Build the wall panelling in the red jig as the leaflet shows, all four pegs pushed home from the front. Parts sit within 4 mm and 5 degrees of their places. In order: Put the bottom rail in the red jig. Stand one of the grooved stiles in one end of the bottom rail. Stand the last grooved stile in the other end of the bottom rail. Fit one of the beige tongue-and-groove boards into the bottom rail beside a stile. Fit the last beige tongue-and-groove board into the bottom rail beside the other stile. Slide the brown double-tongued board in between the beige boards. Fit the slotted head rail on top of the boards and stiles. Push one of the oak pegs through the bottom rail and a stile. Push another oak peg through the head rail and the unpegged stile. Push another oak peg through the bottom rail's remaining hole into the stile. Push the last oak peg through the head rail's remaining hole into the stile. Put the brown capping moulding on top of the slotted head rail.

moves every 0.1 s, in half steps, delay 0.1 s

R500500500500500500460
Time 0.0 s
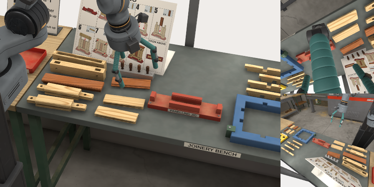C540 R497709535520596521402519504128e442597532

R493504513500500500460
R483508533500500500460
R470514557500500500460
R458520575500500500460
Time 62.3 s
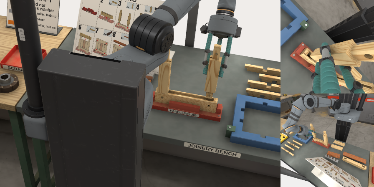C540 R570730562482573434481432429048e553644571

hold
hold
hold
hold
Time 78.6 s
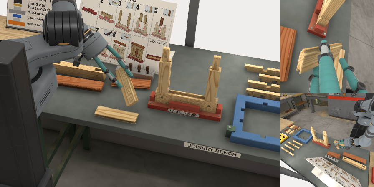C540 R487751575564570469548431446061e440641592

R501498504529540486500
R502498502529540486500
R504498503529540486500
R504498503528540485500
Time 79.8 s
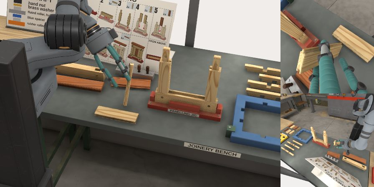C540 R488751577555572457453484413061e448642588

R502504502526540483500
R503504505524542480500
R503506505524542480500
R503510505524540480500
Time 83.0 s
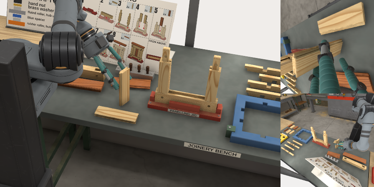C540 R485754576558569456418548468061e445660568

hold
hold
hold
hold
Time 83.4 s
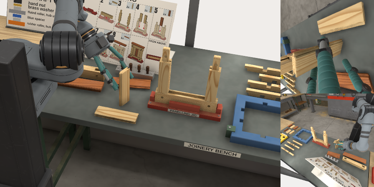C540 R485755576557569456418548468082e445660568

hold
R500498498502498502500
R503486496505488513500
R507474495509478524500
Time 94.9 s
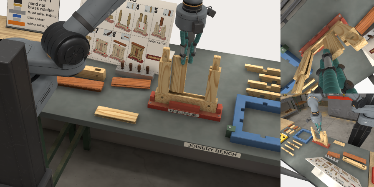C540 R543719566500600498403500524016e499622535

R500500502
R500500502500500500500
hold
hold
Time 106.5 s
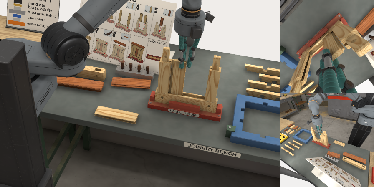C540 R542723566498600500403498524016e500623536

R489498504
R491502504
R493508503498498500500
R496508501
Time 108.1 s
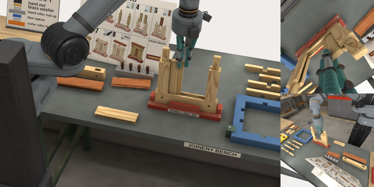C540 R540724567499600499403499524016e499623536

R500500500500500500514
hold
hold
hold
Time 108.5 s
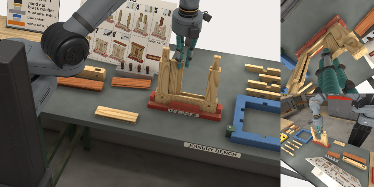C540 R540724567499600499403499524024e499623536

hold
hold
R498486500
R498468500
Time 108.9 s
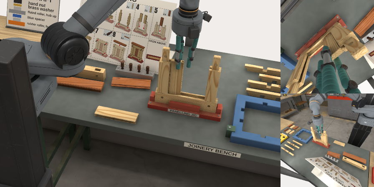C540 R540724567499600499403499524030e498622536

R498448500
R500434500
R500430500500500502500
R500436500
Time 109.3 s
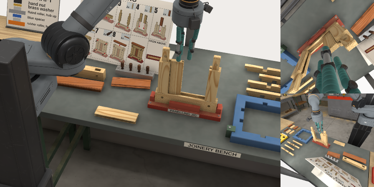C540 R540711567499600500403499524030e495616535

R500452500
R500468500
R500486500
R500496500
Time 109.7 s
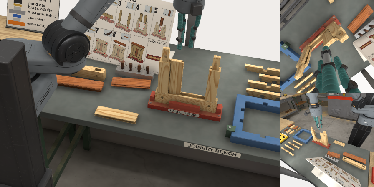C540 R540702567499600499403499524030e494614534

hold
hold
B500501500
B500510500
B500525500
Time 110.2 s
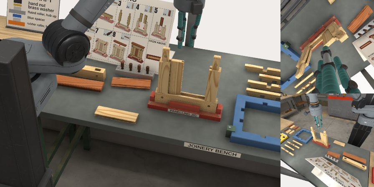C540 R540702567498600499403499524030e493614535

B501539500
B501547501
B500545501
B500534500
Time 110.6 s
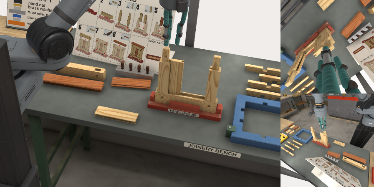C540 R525702571498600499403498524030e480614539

B500517500
hold
hold
hold
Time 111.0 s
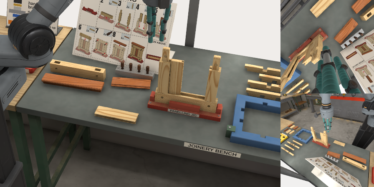C540 R516701574499600499403499524030e470614541

hold
hold
hold
hold
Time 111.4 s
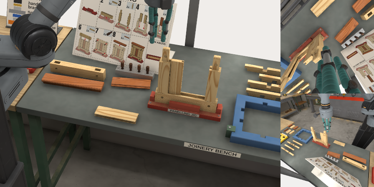C540 R517701574498600499403499524030e471614541

R496494489502488502540
R490488478503476507540
R486490469504464509540
R485498464506454509537
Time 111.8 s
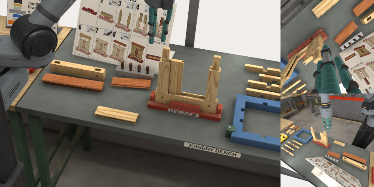C540 R516700571496600500401496515038e470613539

R481504465508450512500
R479508471508448512500
R481514474510448512500
R480518476512450511500
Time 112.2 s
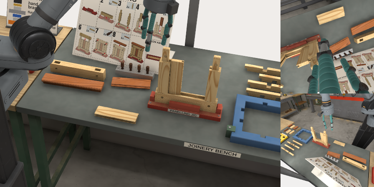C540 R512701564488599503403489478073e471612534

R483522474512450511500
R480522476514450511500
R482524478514450509500
R482526480516450509500
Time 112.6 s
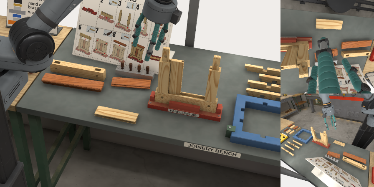C540 R507705559478597506420485442075e474614529

R481528482516450509500
R481528482519450508500
R481530482521452508500
R483530482521452506500e516526481
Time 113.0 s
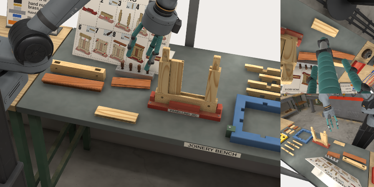C540 R503712554467594508453491412075e478618526

R483532484521452506500
R483532484523452507500
R482534486525454507500
R482536488525454507500
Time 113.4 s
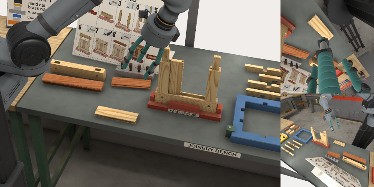C540 R499718551460591510483504401075e481623523

R482538488525454505500
R484538489527456506500
R484538491529456506500
R483538492530456504500
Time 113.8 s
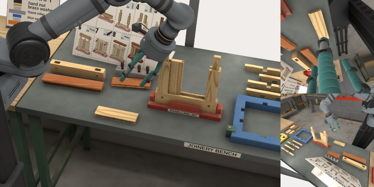C540 R495726548451586513517524404075e485630522

R485540495532456504500
R485542495532458504500
R484544499532460502500
R485546501534460503500
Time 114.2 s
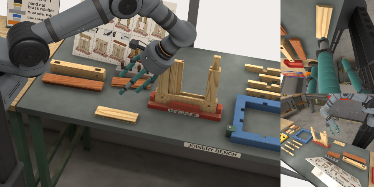C540 R491736547442580516547549426075e491641521

R487548503536460503500
R488550508536460503500
R489554514535464501500
R492554519533468501500
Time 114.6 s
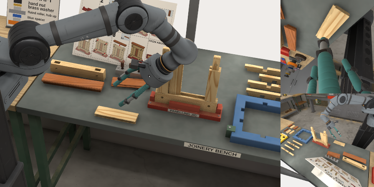C540 R489746548435574518561565455075e494652522

R494544519526474501500
R497532516518484500500
R500516508509492498500
hold
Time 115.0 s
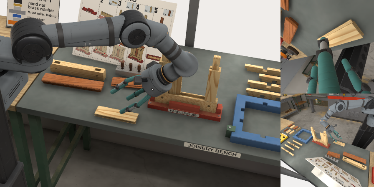C540 R487756552430569519567572482075e496665525

hold
hold
hold
hold
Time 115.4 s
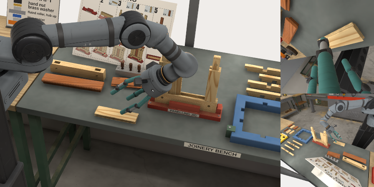C540 R487756552431570519567572483075e496665525

R487520503
R476540507498500502500e494530507
R474546509
R478544506
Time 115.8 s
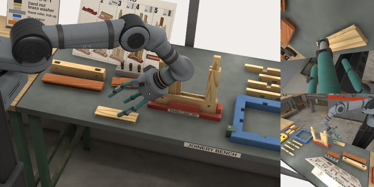C540 R484761553430569518567572482075e496668526

R485540503
R491532502500500500500
R498518502
R500506502
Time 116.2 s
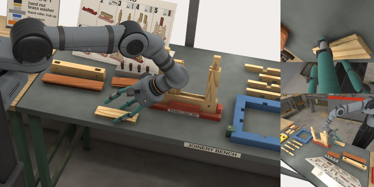C540 R481769553430569518566573482075e495675527

hold
R500504500500500500484
hold
hold
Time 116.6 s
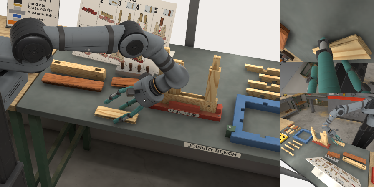C540 R481769554430569518567572482069e495675527

hold
hold
hold
R500498500
R500486500
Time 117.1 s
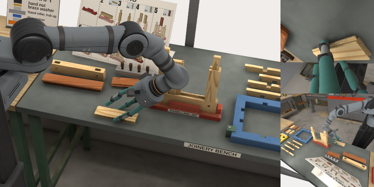C540 R481769553430569518566572482061e495675527

R500468500
R497452495
R495446487
R490458467
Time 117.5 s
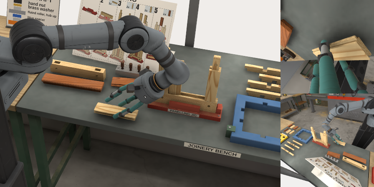C540 R481763553430569518567572482061e495668527

R486476450
R486490450
R490496459
R494500478e497500483
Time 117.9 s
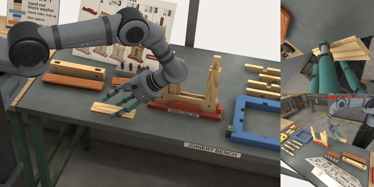C540 R478757544430569518567572482061e495659520

Re495506493
hold
hold
R500500500 B500498500
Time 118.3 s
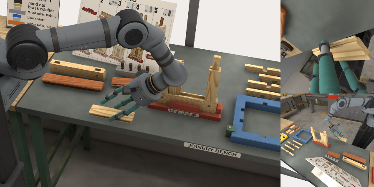C540 R478757541430569518567572482061e494660518

B500490499
B500476499
B500461498
B499454497
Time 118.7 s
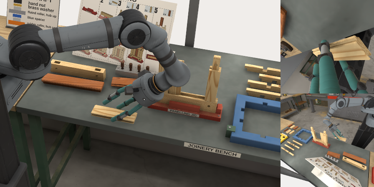C540 R482757540430569518567572482061e499660516

B499455497
B501465498
B501481499
hold
